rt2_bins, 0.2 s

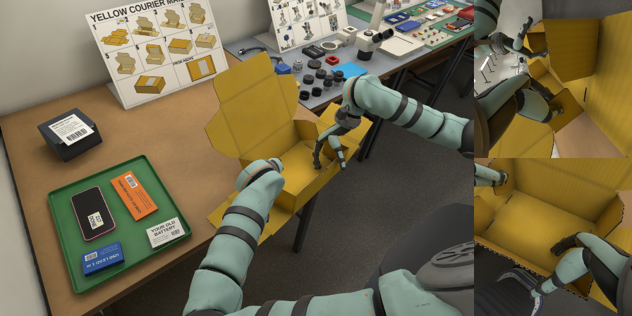R 438 -61 39, -60 36 -72, 79 12 -60, 70, tips 13 -5 105, 18 77 106, 5 78 105. L 514 117 59, 70 2 -71, -4 100 -1, 0, tips 14 -33 103, 18 -42 106, 6 -42 104. Base. Camera 117 458 647, 57 -40 -72, -57 -82 0

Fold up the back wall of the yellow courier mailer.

0 130 128 130 125 143 129 81 128 125 128 128 130 128 128 129 128 128 128 128 128 128 128 255 128 128 128 128 128 128 128 128 128 128 128 128
